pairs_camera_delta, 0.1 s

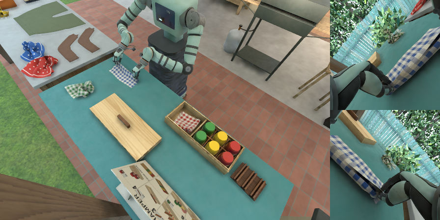R -368 -369 1212, -21 66 72, -65 46 -61, 0, tips 13 35 103, 17 47 105, 3 48 104. L -216 -241 1141, -20 66 72, 64 -47 61, 0, tips 13 -28 105, 17 -41 105, 4 -40 105. Base. Camera 1646, 7 -55 -83

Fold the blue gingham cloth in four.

R: position x=+4 y=+1 z=+12 rotation rx=-1.3 ry=-1.0 rz=+0.6 grip=-1 thumb thumb_x=+0 thumb_y=+6 thumb_z=-2 index index_x=+0 index_y=-5 index_z=-2 middle middle_x=+0 middle_y=-2 middle_z=-1 | L: position x=+4 y=+2 z=+11 rotation rx=-1.3 ry=-1.0 rz=+0.6 grip=+1 thumb thumb_x=+1 thumb_y=-13 thumb_z=-4 index index_x=-1 index_y=+9 index_z=-3 middle middle_x=+0 middle_y=+4 middle_z=-2
